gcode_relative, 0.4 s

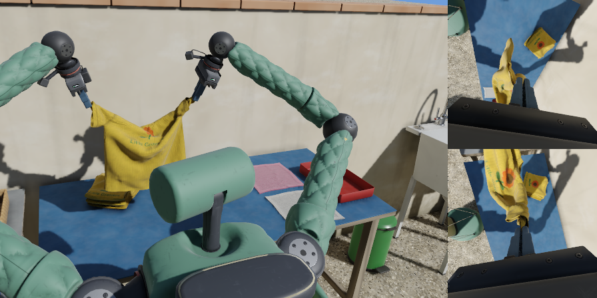R 687 -172 1340, 27 32 -91, 96 -4 27, 3. L 694 195 1340, 28 -32 -91, 96 6 27, 3. Base. Camera -552 253 1736, 83 -37 -41, -38 -92 5

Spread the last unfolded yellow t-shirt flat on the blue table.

T1 G91 G1 X-0.2 Y2.9 Z0.5 A-0.2 B0.0 C0.0 S0.0
T2 G91 G1 X-0.1 Y2.9 Z-0.4 A-0.2 B0.0 C0.0 S0.0
M100 (base) -1.2 -34.1 0.1
